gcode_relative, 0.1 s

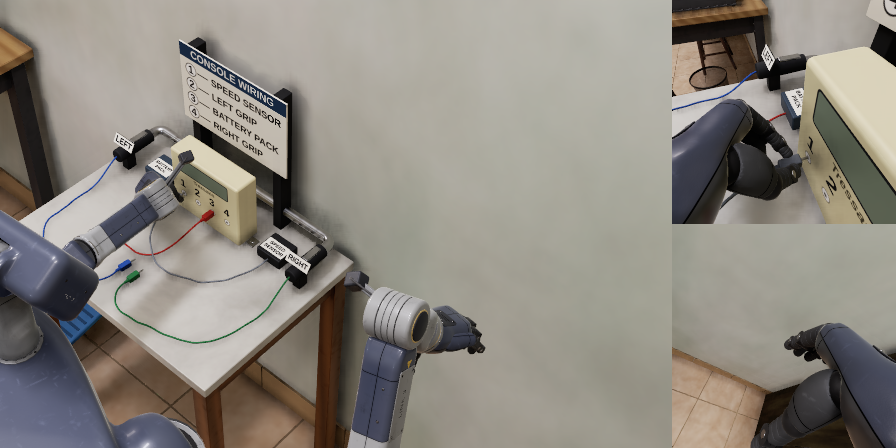R 521 -281 425, 0 0 -100, 100 0 0, 96, tips 15 -12 123, 21 106 124, 4 106 125, -13 107 122, -28 104 102. L 637 541 65, 57 4 -82, 8 -100 0, 1, tips 17 -36 124, 16 -58 125, 7 -45 63, -10 -43 56, -22 -41 51. Base. Camera -235 -809 1662, 49 48 -73, 73 -68 4

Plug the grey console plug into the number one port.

T2 G91 G1 X0.0 Y0.0 Z0.0 A0.0 B0.0 C0.0 S0.0
